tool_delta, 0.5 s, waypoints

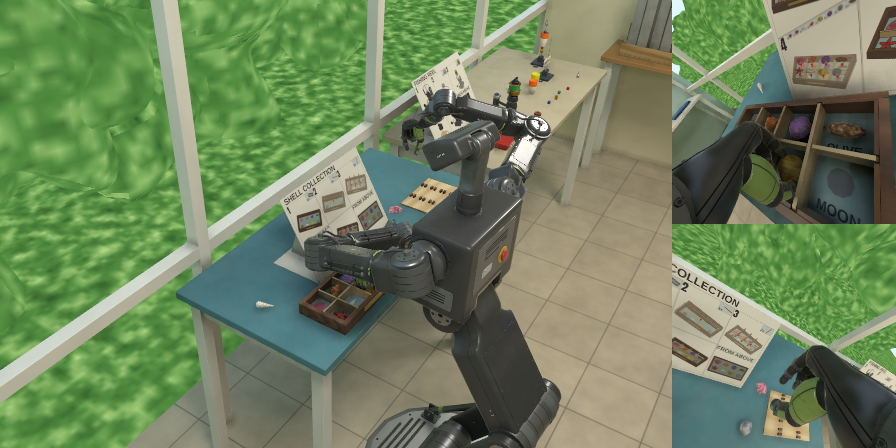R 249 1067 1949, 0 100 -1, -66 1 75, 13, tips 14 27 125, 15 66 126, 6 44 74, -10 40 66, -22 39 60. L 98 1369 1613, 0 100 1, 99 0 16, 22, tips 15 -21 124, 15 -71 125, 6 -44 66, -10 -42 58, -22 -41 53. Base. Camera 1398, 0 57 82, 100 0 0

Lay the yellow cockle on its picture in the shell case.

R499500500500500500499t500500500i500500500m500500500r500500500l500500500 L500499502499499492485t500494499i501505499m500500501r500501501l501501501 B500500500
